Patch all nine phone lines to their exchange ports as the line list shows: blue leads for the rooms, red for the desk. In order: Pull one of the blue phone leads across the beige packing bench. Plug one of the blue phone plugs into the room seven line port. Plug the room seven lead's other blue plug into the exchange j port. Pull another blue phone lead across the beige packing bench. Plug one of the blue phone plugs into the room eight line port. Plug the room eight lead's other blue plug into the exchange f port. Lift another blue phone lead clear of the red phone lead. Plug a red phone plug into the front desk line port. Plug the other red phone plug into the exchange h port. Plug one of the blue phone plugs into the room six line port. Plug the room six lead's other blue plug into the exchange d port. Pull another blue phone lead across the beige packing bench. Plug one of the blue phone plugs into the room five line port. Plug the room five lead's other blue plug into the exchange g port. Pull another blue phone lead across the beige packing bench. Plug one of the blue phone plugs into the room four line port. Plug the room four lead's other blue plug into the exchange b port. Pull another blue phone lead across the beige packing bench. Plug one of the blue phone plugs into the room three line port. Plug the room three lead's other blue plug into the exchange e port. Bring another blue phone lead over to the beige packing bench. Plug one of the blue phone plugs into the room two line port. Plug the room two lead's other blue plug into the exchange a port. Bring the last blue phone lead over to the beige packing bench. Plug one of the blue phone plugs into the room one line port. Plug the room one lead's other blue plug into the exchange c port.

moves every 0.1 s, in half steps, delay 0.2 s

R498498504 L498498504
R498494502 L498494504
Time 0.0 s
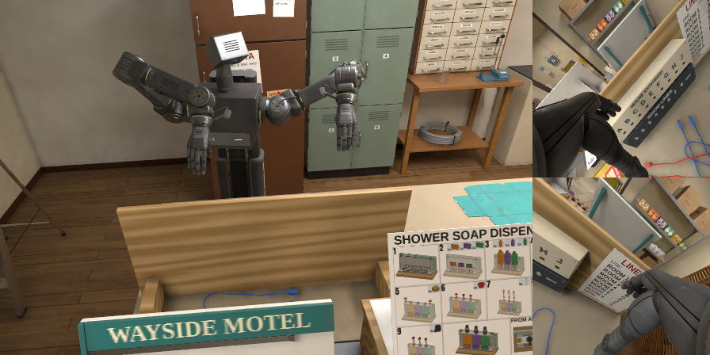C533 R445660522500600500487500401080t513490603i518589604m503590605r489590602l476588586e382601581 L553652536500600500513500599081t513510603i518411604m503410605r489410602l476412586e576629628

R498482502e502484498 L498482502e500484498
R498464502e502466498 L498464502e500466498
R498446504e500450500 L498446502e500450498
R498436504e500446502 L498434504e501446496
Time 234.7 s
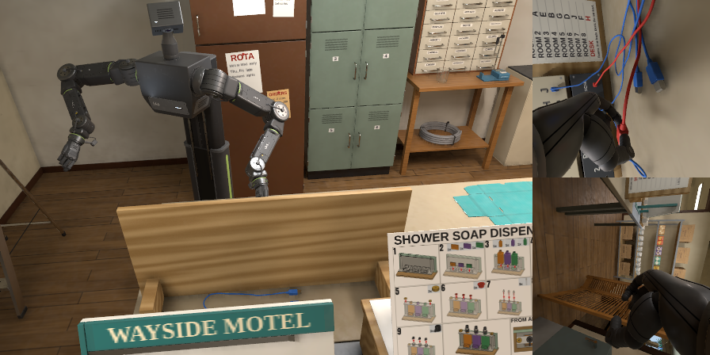C533 R283707601433568471541500409015t514520591i514559592m505537563r492533555l482533550e274642696 L497740554563568462552500585005t515474591i515451592m505462553r491464547l482465542e507676653

L499480460500564502500e543430447
L501470458500564502500
L500456456500562500500i503513492
L497450461498550502500
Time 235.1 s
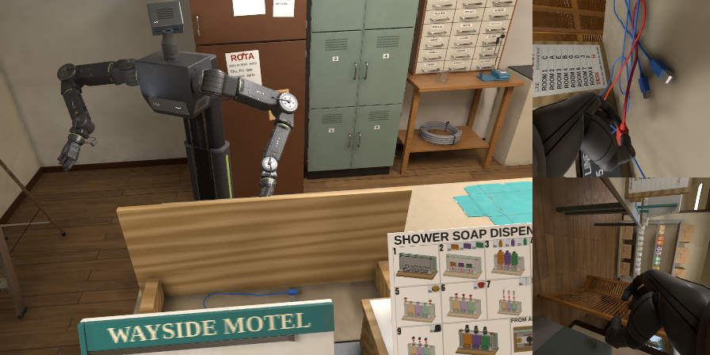C533 R283707601433568471541500409015t514520591i514559592m505537563r492533555l482533550e274642696 L496736546544568441580500560005t516474591i515451592m505462553r491464547l482465542e515664644

L495456473500532502500e511470475
L498462484500516502500e502494498
L501466490500508498500t500489495i502510494e499504510
L503466490500504498500t500493497i501507497m500500499e499504510
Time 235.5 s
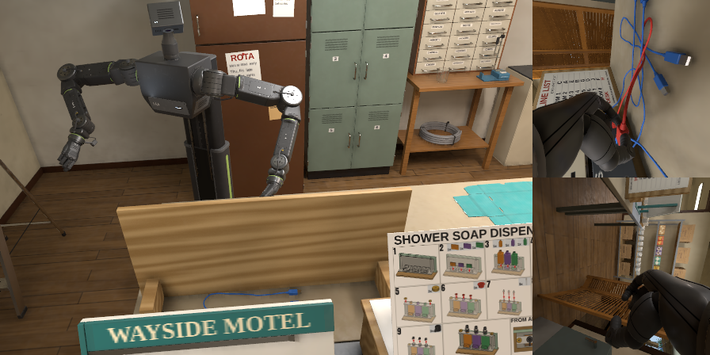C533 R283707601433568471541501409015t514520591i514559592m505537563r492533555l482533550e274642696 L495729540528568432592501539005t515474591i515451592m505462553r491464547l482465542e518656638

L502466488500504498500t500494497i501506497e499500504
L500466488500504500500e500500502
L500466488500506500500e500500502
L499466490500506500500e500502502
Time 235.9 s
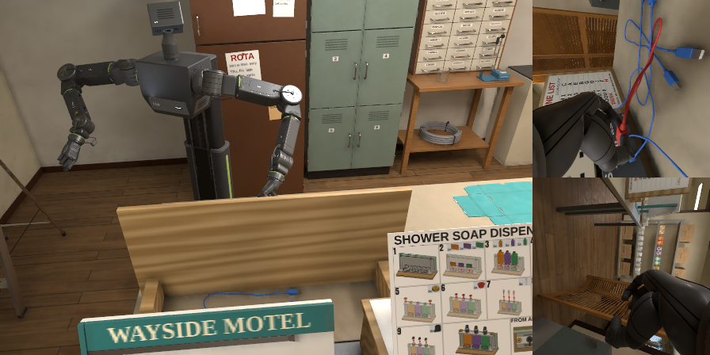C533 R283707601433568471541500409015t514520591i514559592m505537563r492533555l482533550e274642696 L495723538527568432593500536005t515474591i515451592m506462552r491464547l482465542e518656639

L495440473498512500500e496512498
L494408451500520500500m500500501e492526483
L491382424500528500500t501490495i502509494e485544456
L493380408500534500500t501487494i502512493e482544421
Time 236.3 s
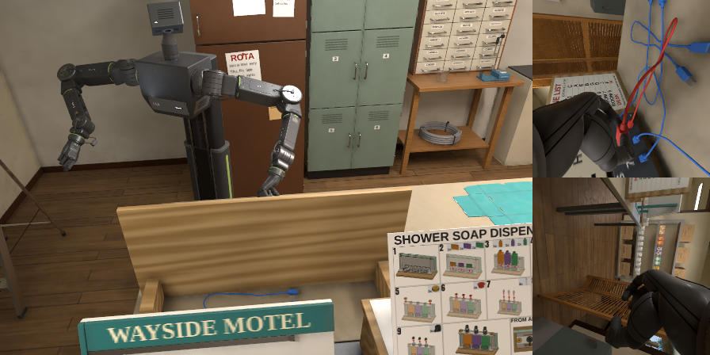C533 R283707601433568471541500409015t514520591i514559592m505537563r492533555l482533550e274642696 L495714533522568430596500530005t515474590i515451592m506462552r491464547l482465542e517658638

L492420400500534500500t501485492i503514491e481526393
L493476396500530502500t502483491i502516489
L496518405498520500500t503481489i500517487
L502532418t504479487i503519485
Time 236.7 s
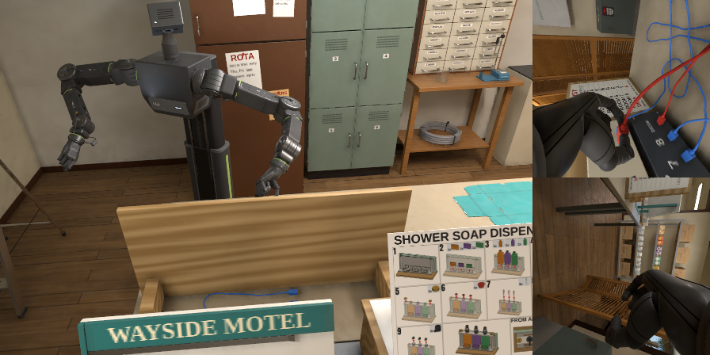C533 R283707601433568471541500409015t514520591i514559592m505537563r492533555l482533550e274642696 L493699516507569428599500510005t514474590i517451592m505462553r491464547l482465542e514663622

L503530442i504520485
L505520462
L502512482
hold
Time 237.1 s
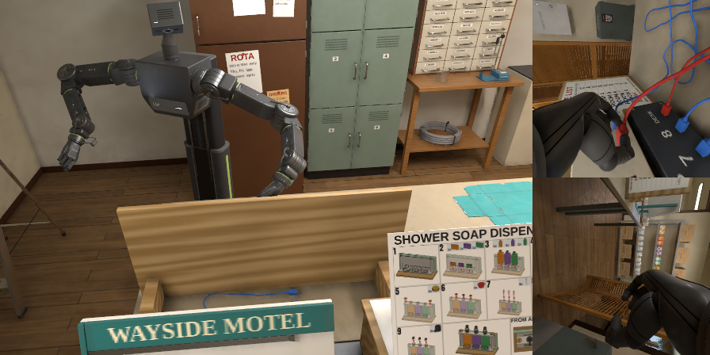C533 R283707601433568471541501409015t514520591i514559592m505537563r492533555l482533550e274642696 L493704504504568427600500506005t515474591i515451592m505462553r491464547l482465542e511662608

L500502500t502481488i504517487
Lt502485492i503513492m500500499r500500499
Lt501490494i502510494
hold
